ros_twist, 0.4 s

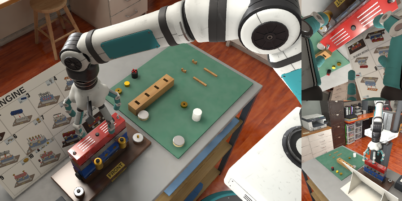R 537 373 237, 0 -1 -100, 99 10 0, 121, tips 0 -72 147, 65 -21 147, 39 54 147, -40 54 147, -65 -21 147. Base. Camera 43 588 951, 47 -41 -78, -65 -76 1

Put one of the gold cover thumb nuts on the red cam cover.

twist: {linear: {x: 0.067, y: -0.074, z: -0.002}, angular: {x: 0.01, y: 0.00, z: -0.03}}
gripper: {position: 0.091}
thumb: {thumb_x: 0.000, thumb_y: 0.027, thumb_z: 0.000}
index: {index_x: -0.034, index_y: 0.012, index_z: 0.000}
middle: {middle_x: -0.021, middle_y: -0.027, middle_z: 0.000}
ring: {ring_x: 0.021, ring_y: -0.027, ring_z: 0.000}
little: {little_x: 0.032, little_y: 0.011, little_z: 0.000}
cmd_vel: {linear: {x: 0.000, y: 0.000}, angular: {z: 0.000}}
